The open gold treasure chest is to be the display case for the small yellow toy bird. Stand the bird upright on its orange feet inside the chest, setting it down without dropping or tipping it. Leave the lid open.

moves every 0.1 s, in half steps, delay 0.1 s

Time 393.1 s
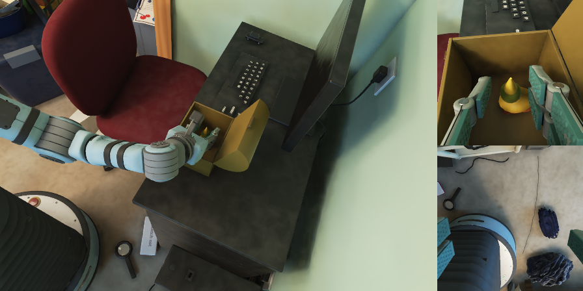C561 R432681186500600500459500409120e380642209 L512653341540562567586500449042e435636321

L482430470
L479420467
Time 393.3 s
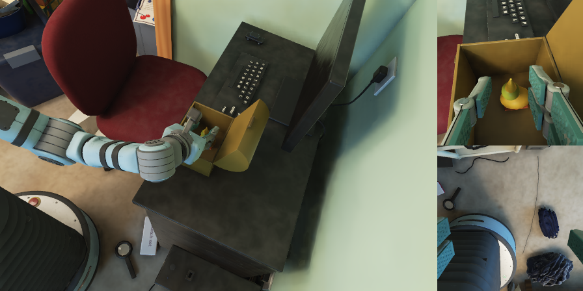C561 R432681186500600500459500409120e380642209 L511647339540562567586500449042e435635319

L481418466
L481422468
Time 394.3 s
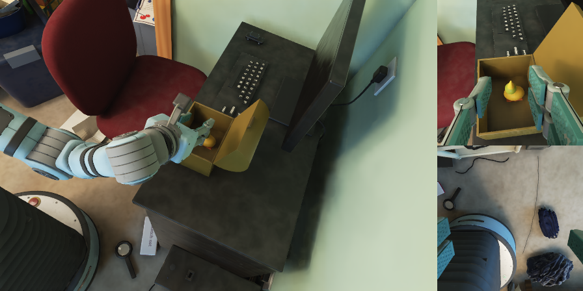C561 R432681186500600500459500409120e380642209 L505625330540562567586500449042e439627309

hold
hold
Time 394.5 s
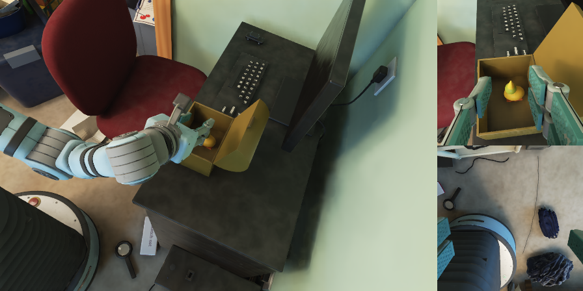C561 R432681186500600500459500409120e380642209 L505625330540562568586500449042e439627309

hold
hold
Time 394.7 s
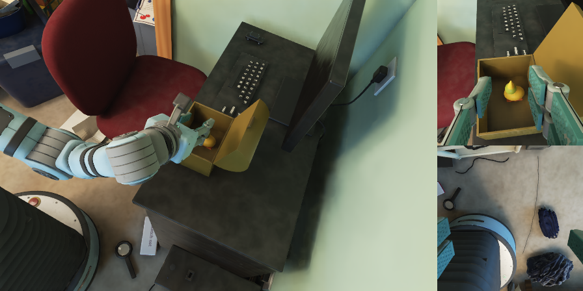C561 R432681186500600500459500409120e380642209 L505625330540562568586500449042e439627309

hold
hold
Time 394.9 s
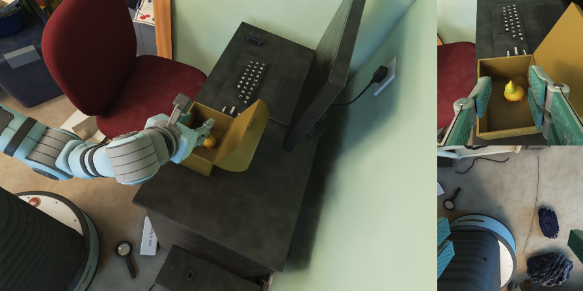C561 R432681186500600500459500409120e380642209 L505625330540562568586500449042e439627309

hold
hold
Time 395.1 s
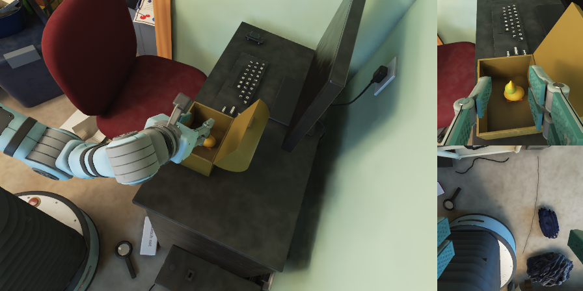C561 R432681186500600500459500409120e380642209 L505625330540562568586500449042e439627309

hold
hold
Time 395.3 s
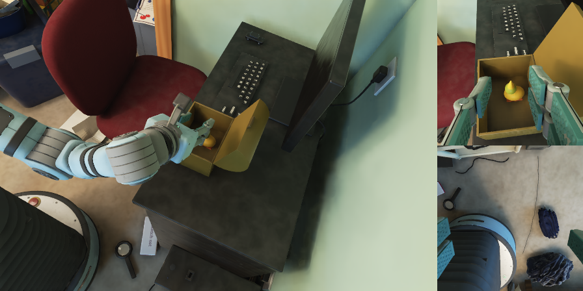C561 R432681186500600500459500409120e380642209 L505625330540562568586500449042e439627309

hold
hold
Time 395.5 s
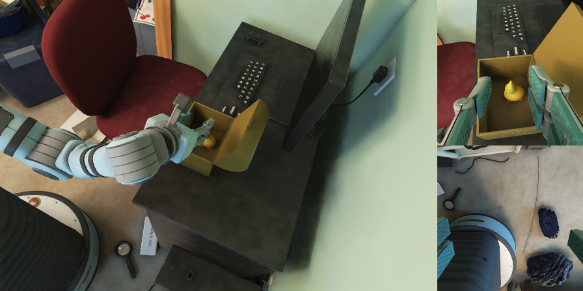C561 R432681186500600500459500409120e380642209 L505625330540562568586500449042e439627309

done
